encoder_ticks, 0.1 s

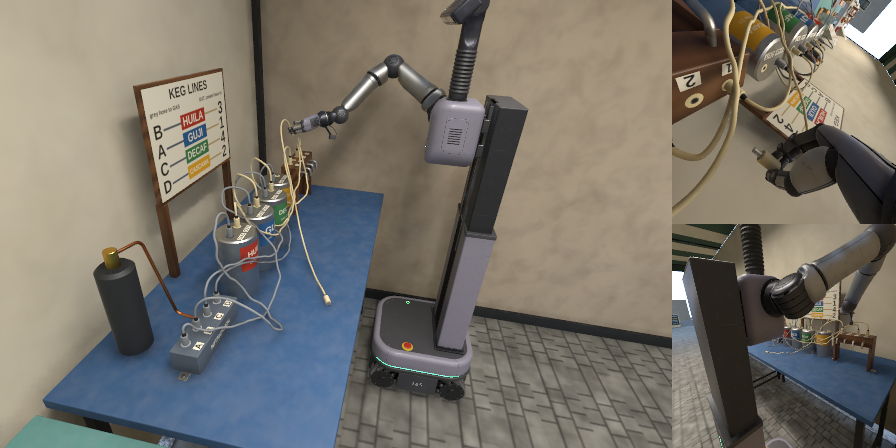R joints 128 29 28 103 -26 32 -105, 651 -85 340, 94 -20 -28, 21 98 0, 9, tips 12 28 104, 20 50 105, 6 48 106, -8 36 47. Torso joints 816. Base. Camera 232 1335 726, 13 -87 -48, -98 -18 5
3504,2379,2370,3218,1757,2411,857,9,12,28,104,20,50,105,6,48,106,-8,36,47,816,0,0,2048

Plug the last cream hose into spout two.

3504,2380,2370,3220,1757,2412,856,0,14,43,99,18,43,103,5,39,102,-8,36,47,816,0,0,2048
